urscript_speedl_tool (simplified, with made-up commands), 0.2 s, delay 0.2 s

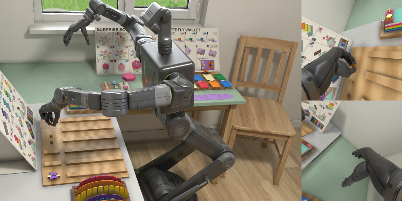R -309 806 1928, 0 100 0, -94 0 -33, 96, tips 15 -12 123, 21 106 124, 4 106 125, -13 107 122, -28 104 102. L -350 1021 1482, 0 100 0, 81 0 -59, 8, tips 15 -35 124, 25 -57 126, 7 -57 125, -10 -41 57, -22 -42 52. Base. Camera 1060, 5 50 86, 99 -10 0

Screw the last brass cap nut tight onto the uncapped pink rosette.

right: speedl(in_tool([0.000, 0.000, 0.000, 0.00, 0.00, 0.00]), a=5)
right: rq_move(0)
right: set_thumb([0.000, 0.000, 0.000])
right: set_index([0.000, 0.000, 0.000])
right: set_middle([0.000, 0.000, 0.000])
right: set_ring([0.000, 0.000, 0.000])
right: set_little([0.000, 0.000, 0.000])
left: speedl(in_tool([0.094, -0.023, -0.035, 0.00, 0.00, -0.68]), a=5)
left: rq_move(255)
left: set_thumb([0.000, 0.000, 0.000])
left: set_index([0.000, 0.000, 0.000])
left: set_middle([0.000, 0.000, 0.000])
left: set_ring([0.000, 0.000, 0.000])
left: set_little([0.000, 0.000, 0.000])
set_base([0.000, 0.000, 0.00])
